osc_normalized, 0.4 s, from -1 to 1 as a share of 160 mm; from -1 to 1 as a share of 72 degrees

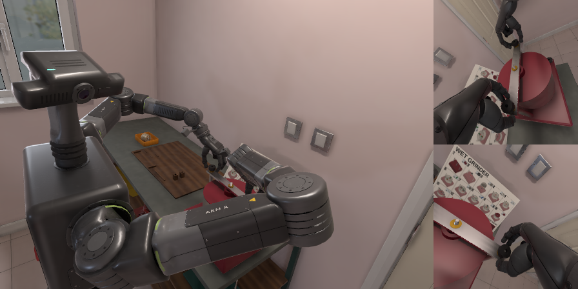R 501 -107 287, 0 -1 -100, 100 1 0, 38, tips 15 20 125, 24 73 125, 6 73 125, -10 40 66, -22 39 59. L 497 147 288, 0 0 -100, -52 85 0, 38, tips 15 -20 124, 23 -74 126, 6 -73 125, -10 -41 66, -22 -39 59. Base. Camera -46 -549 812, 56 71 -43, 80 -59 8

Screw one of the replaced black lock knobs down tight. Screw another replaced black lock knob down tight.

[-0.001, -0.001, -0.002, -0.001, 0.006, 0.433, 0.20, 0.000, 0.000, 0.000, 0.000, 0.000, 0.000, 0.000, 0.000, 0.000, 0.000, 0.000, 0.000, 0.000, 0.000, 0.000, -0.008, -0.003, 0.001, 0.003, 0.004, 0.438, 0.20, 0.000, 0.000, 0.000, 0.000, 0.000, 0.000, 0.000, 0.000, 0.000, 0.000, 0.000, 0.000, 0.000, 0.000, 0.000, 0.000, 0.000, 0.000]
